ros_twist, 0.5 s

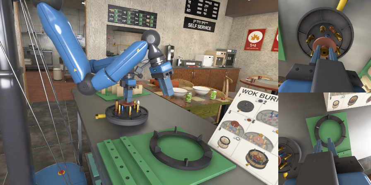R 505 -479 1054, 35 -21 -91, -4 -98 21, 22. L 449 -190 936, 0 0 -100, -7 100 0, 27. Base. Camera 92 -998 1226, 45 85 -27, 89 -45 7

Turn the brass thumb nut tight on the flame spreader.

right_twist: {linear: {x: 0.000, y: 0.000, z: 0.000}, angular: {x: 0.00, y: 0.00, z: 0.00}}
right_gripper: {position: 0.022}
left_twist: {linear: {x: 0.000, y: -0.001, z: -0.001}, angular: {x: 0.01, y: 0.01, z: -0.93}}
left_gripper: {position: 0.039}
cmd_vel: {linear: {x: 0.000, y: 0.000}, angular: {z: 0.000}}
